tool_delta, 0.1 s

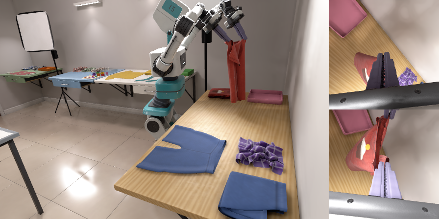R 386 111 1331, 65 73 -19, 38 -54 -76, 2. L 513 115 1398, 40 83 -38, 37 -53 -76, 3. Base. Camera 1369, -3 38 92, 100 8 0

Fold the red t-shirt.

R491506502500499499498 L493507504499499499502 B500500500
